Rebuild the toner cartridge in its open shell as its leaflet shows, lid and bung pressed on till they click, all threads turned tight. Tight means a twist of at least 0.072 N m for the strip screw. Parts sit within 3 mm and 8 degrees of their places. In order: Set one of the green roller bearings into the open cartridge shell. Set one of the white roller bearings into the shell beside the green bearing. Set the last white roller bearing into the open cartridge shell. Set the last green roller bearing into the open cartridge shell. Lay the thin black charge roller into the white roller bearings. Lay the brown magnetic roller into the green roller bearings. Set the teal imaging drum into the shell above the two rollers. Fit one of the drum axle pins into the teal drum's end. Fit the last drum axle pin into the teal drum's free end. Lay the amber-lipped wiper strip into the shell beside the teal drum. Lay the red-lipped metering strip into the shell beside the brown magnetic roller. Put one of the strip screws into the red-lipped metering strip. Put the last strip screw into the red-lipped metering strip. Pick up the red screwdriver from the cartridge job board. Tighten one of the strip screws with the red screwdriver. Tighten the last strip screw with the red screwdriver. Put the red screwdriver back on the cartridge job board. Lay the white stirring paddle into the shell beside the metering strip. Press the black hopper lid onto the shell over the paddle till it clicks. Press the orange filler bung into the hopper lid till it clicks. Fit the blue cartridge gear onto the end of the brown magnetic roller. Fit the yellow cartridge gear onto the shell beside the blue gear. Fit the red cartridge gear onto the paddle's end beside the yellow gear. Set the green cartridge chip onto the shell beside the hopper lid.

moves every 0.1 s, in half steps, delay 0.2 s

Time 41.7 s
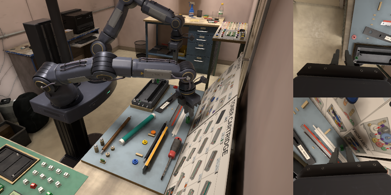C533 R549643430516598510555500416023e461576422 L544620531500600499459499409018e476533561

R496512500500498500500
hold
hold
R498498501500500500496
hold
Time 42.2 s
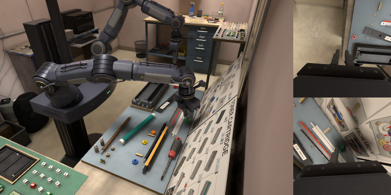C533 R549646430516598511556500417023e462577422 L544620531500600499459499409018e476533561

hold
hold
R497498499500500500496
hold
R497498499500500500496
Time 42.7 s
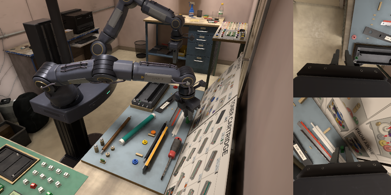C533 R549646430516598511556500417015e462578422 L544620531500600499459499409018e476533561

hold
R497498499499500498497
hold
hold
hold
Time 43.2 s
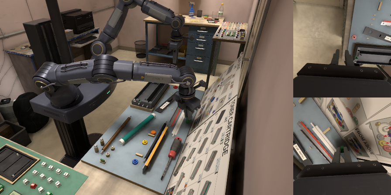C533 R549646430516598510556500417011e462577422 L544620531500600499459499409018e476533561

R496492500
R494484501500502500500
R482470508500508500500e490480487
R466456517501516502500e475456483
R441444530501528502500
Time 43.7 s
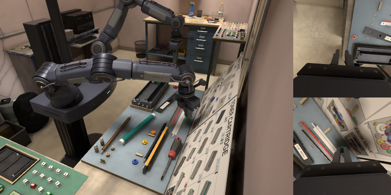C533 R547642431516598510553500415011e460575421 L544620531500600499459499409018e476533561

R415440544499542503500
R393446554499550503500
R384456560499552503500
R377464563501556502500
R379472562500556500500
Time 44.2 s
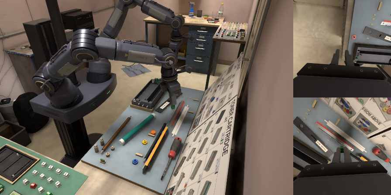C533 R525629443517598503519499402011e443548419 L543620531500600499459499409018e476533561

R382482560500556500500
R388490558500554500500e441446535
R411502546500546500500e459464527
R434512533501538497500
R461520520501526497500
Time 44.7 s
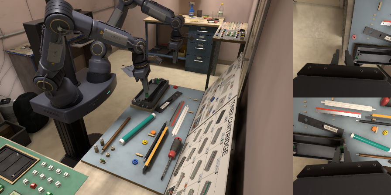C533 R495626460518598493467500406011e426530428 L543619531500600499459499409018e476533561

R482520508500512500500
R493514503
R496508502
hold
R499500498
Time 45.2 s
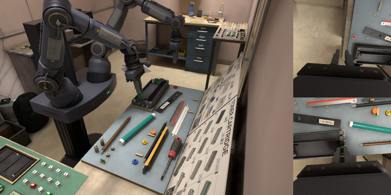C533 R491630462518598492459500409011e425529432 L544620531500600499459499409018e476533561

hold
hold
hold
R499504503
R499510503
R501512502
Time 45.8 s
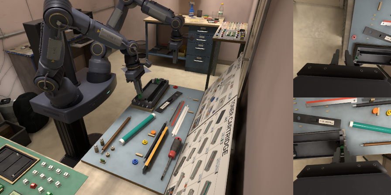C533 R491630461518598492459500409011e426529432 L543620531500600499459499409018e476533561

R500512500
R499512498499502498500
R497512499
R497510499500500500500
R497508497
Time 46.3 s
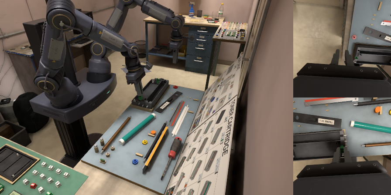C533 R492634462518598491458500409011e428530433 L544620531500600499459499409018e476533561

R497504497
R497504499
hold
hold
hold
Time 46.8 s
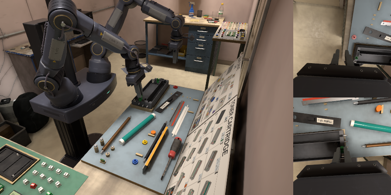C533 R492636461518598491459500409011e429531433 L543620531500600499459499409018e476533561

R498504501
R497510499
R497516499
R496518500
R497514499
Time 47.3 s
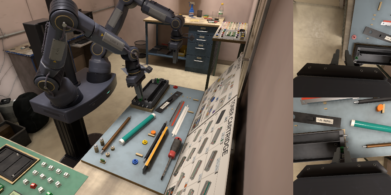C533 R492638461518598492459500409011e430531433 L544620531500600499459499409018e476533561

R497508499
hold
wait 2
R498498501500500500507
hold
hold
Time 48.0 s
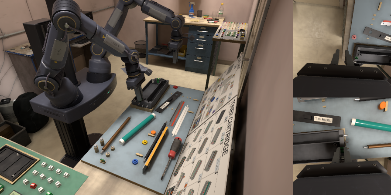C533 R492640462518598491459500409011e431532434 L544620531500600499459499409018e476533561

R497500499
hold
hold
hold
hold
